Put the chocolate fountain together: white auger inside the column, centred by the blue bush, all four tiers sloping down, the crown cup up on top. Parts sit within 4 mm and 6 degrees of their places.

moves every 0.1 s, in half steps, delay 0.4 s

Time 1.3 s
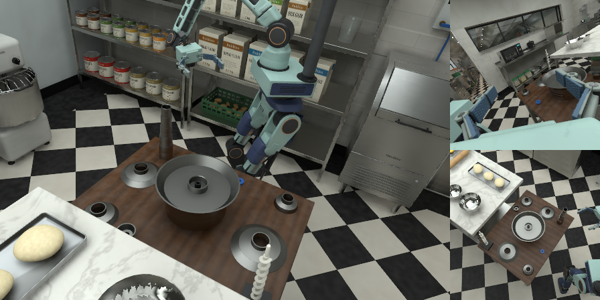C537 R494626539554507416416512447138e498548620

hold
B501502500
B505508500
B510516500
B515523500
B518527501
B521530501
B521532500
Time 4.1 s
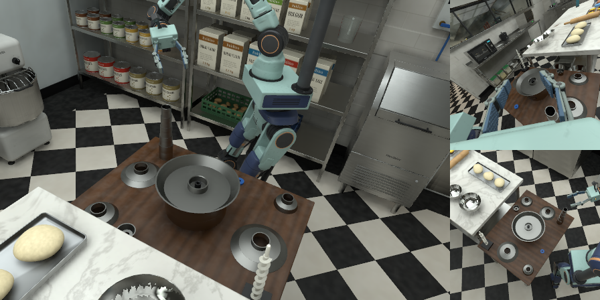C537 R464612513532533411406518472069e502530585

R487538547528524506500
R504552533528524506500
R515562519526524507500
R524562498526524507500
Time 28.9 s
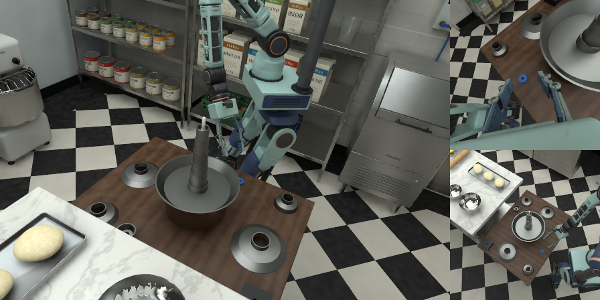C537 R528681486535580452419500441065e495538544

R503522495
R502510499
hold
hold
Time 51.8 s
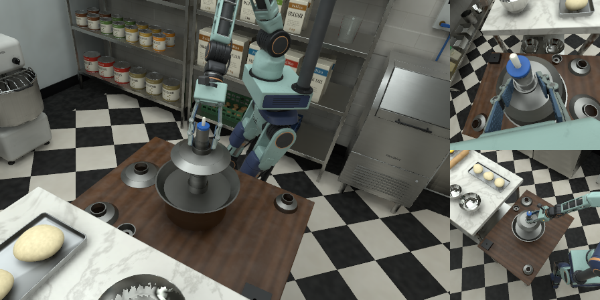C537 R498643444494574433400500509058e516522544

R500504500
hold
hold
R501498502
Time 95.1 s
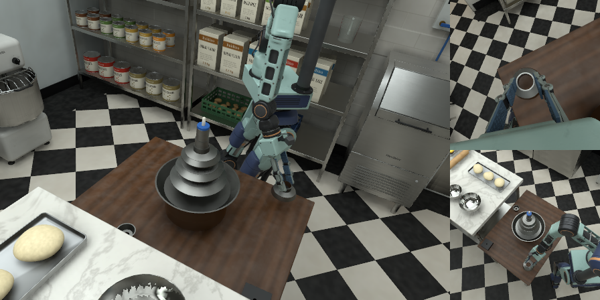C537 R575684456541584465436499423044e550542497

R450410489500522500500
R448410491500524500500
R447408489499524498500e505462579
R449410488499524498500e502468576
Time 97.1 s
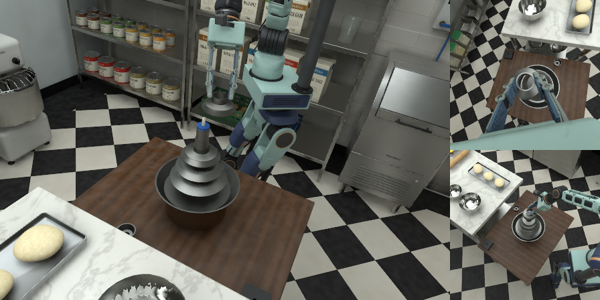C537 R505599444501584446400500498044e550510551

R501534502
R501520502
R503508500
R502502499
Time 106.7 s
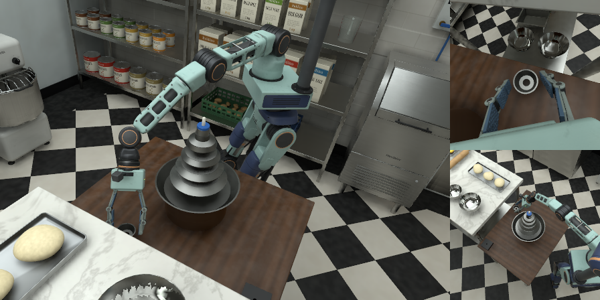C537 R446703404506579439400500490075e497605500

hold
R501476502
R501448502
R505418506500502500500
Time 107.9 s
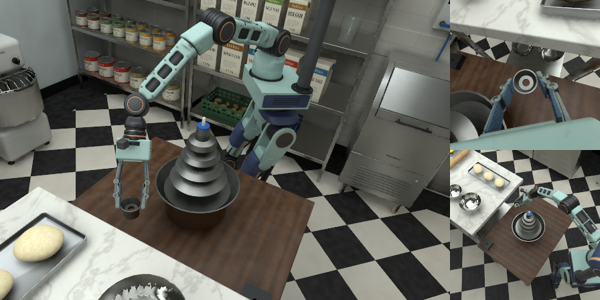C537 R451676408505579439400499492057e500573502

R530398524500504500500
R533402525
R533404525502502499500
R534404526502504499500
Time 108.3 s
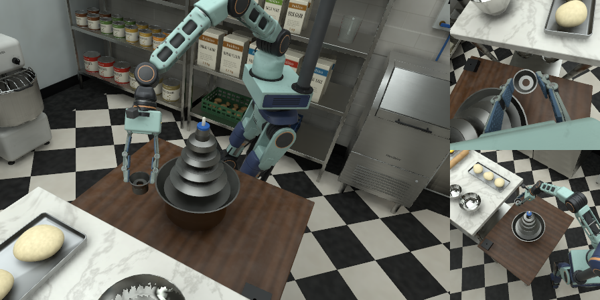C537 R457654413504579439400500494057e509553506

R537404529500504500500
R541406531500504500500
R545408533500504500500
R552414538502504499500
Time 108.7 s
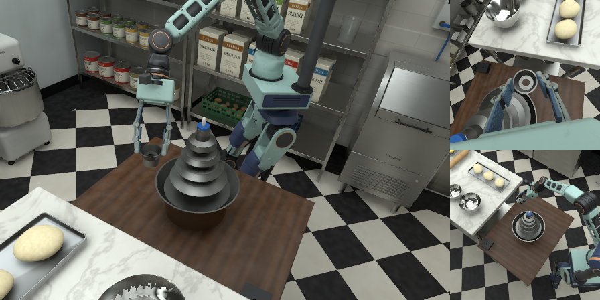C537 R466630419502579439400499497057e519536514

R558424543502504499500
R567446551500504500500
R575470557500504500500
R575502557
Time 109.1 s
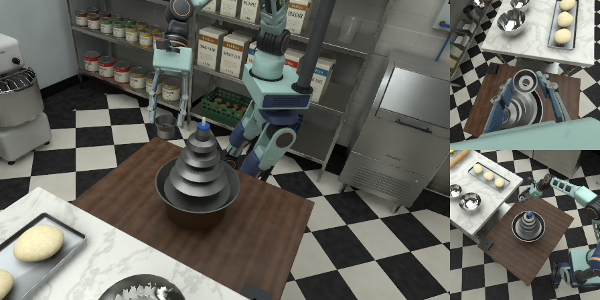C537 R476610426499579439400499500057e531523525

R567532551502502499500
R538544528
R515540509
R500526500
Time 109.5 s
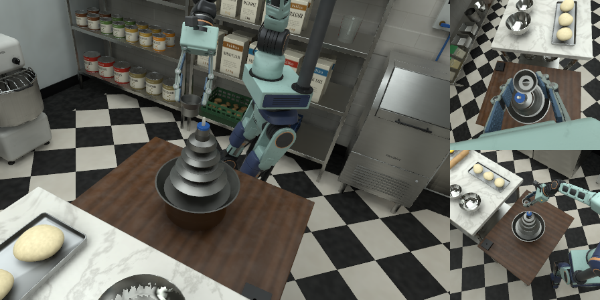C537 R491600438497579438400498503057e544513541

R500514500
R501504502
hold
R500500500
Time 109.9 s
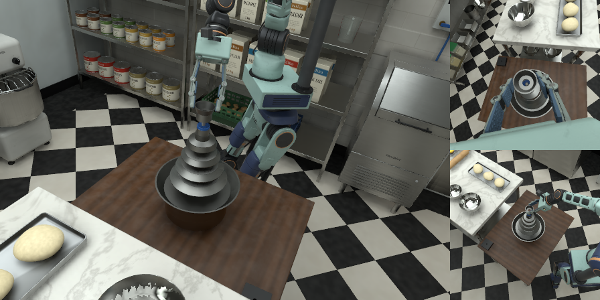C537 R498608443497579439400499504057e547511547

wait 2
R498502501
R498506501499500498500
R498508501
R500510500499500498500
R500510500
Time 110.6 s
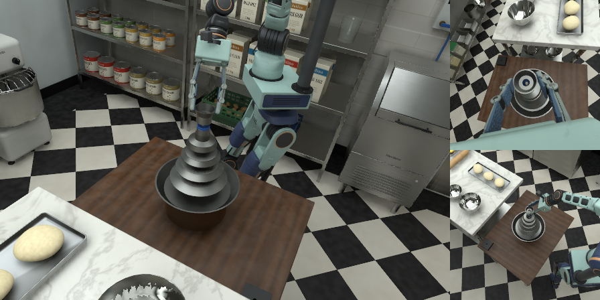C537 R499610443497579439400499504057e547511546

R500510500
R500510500
R500510500
R501510502
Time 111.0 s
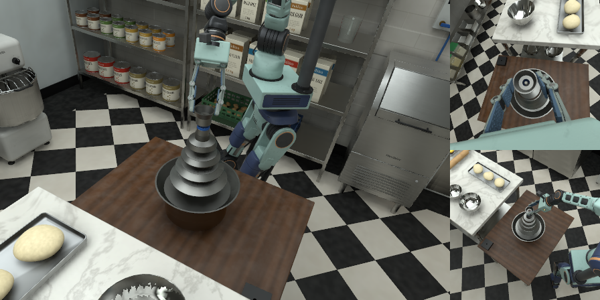C537 R498612444498579438400500504057e546511545

R501510502
R500510500
R500510500
R500510500
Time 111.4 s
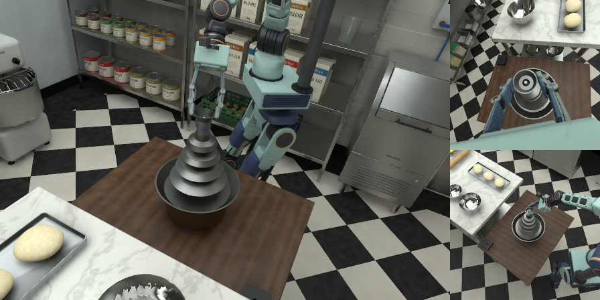C537 R498614443498579438400500504057e545512544

R500510500
R500510500
R500508500
R500506500
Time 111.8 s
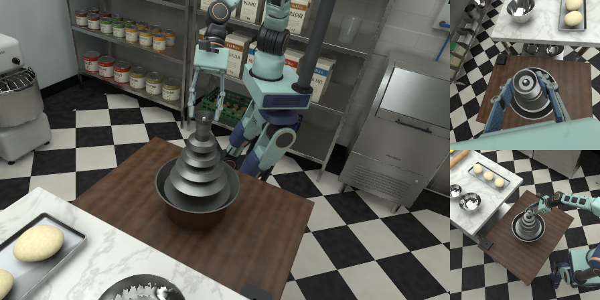C537 R498616443498579438400500504057e545512543

hold
R500500500500500500500
hold
hold
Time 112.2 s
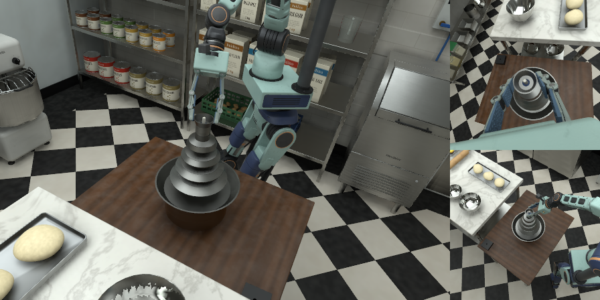C537 R498618443498579438400500504057e544513542

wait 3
R500500500502500499526
hold
hold
R501500502
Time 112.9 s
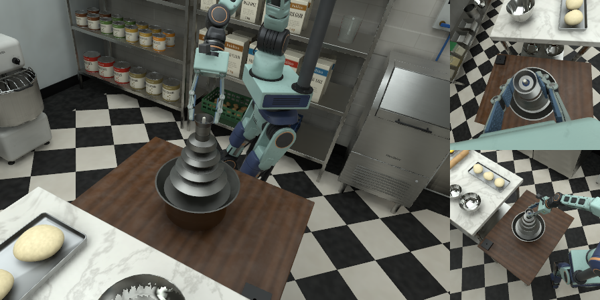C537 R498618443497578438400500504057e544513543

hold
hold
hold
hold
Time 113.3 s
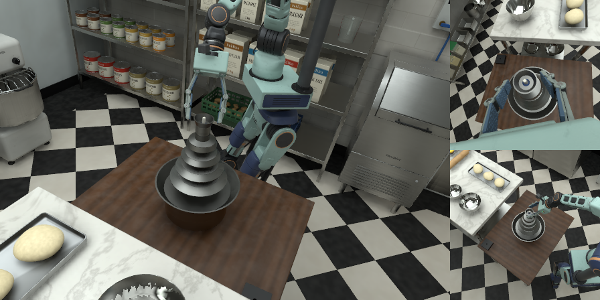C537 R498618443498579439400500504083e544513542

R500484513
R500468528
R502458550
R502456566
R501456577
R502462578
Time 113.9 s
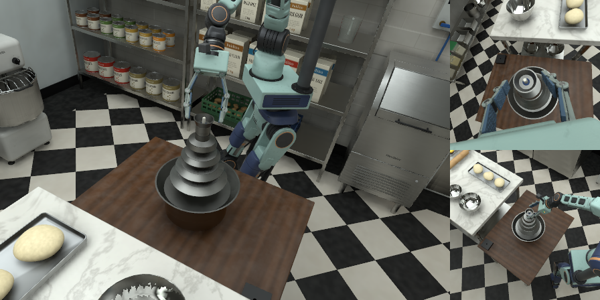C537 R498617444498579439400500504084e545512544

R501472564
R500482544
R501492523
hold
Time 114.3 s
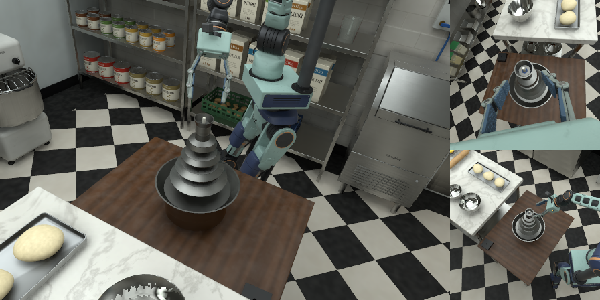C537 R499609456498579438400500504084e551509558

hold
hold
hold
hold
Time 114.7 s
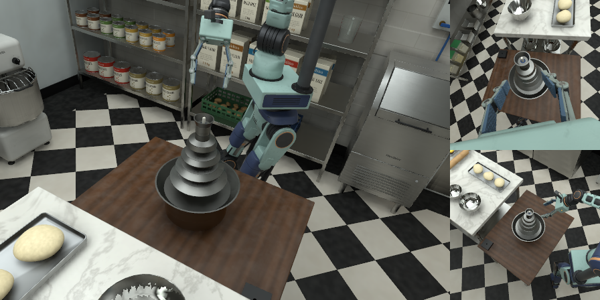C537 R499603469498579438400500504084e555508567

hold
hold
hold
hold
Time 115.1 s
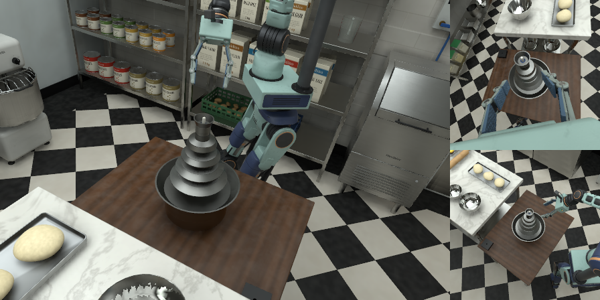C537 R499603469498579439400500504084e555508567

hold
hold
hold
hold
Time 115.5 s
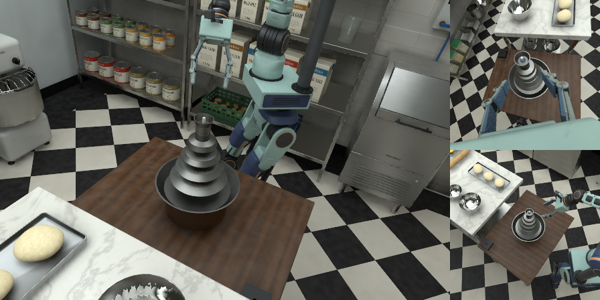C537 R499603468498579439400500504084e555508567

hold
hold
hold
hold
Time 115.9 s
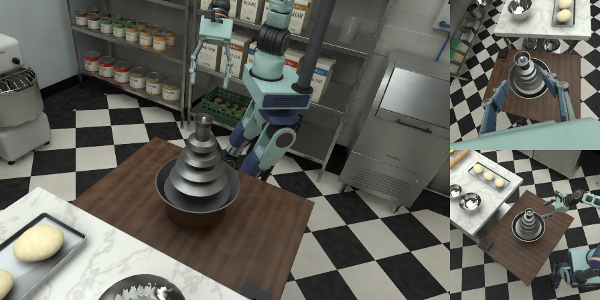C537 R499603468498579439400500504084e555508567

done
